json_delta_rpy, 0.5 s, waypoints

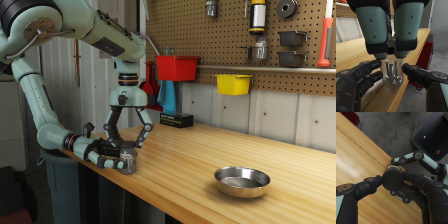R 614 -279 99, 0 0 -100, -61 79 0, 39, tips 0 -32 175, 15 32 178, -15 29 178. L 607 -272 37, 50 -84 -21, -86 -51 -1, 43, tips 0 33 176, 15 -33 178, -15 -33 178. Camera 115 -1002 352, 67 73 -18, 74 -67 1

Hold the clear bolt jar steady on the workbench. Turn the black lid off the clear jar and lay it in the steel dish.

{"right": {"position": {"x": -0.1, "y": -0.4, "z": 5.2}, "rotation": {"roll": 0.1, "pitch": -0.1, "yaw": 27.6}, "grip": 0.16, "thumb": {"thumb_x": 0.0, "thumb_y": 28.7, "thumb_z": -11.3}, "index": {"index_x": 0.0, "index_y": -26.9, "index_z": -9.0}, "middle": {"middle_x": 0.0, "middle_y": -21.6, "middle_z": -6.5}}, "left": {"position": {"x": 1.1, "y": 1.6, "z": -0.4}, "rotation": {"roll": -0.3, "pitch": 0.6, "yaw": 0.0}, "grip": 0.18, "thumb": {"thumb_x": 0.0, "thumb_y": -30.9, "thumb_z": -11.9}, "index": {"index_x": 0.0, "index_y": 25.6, "index_z": -8.4}, "middle": {"middle_x": 0.0, "middle_y": 24.9, "middle_z": -8.0}}}
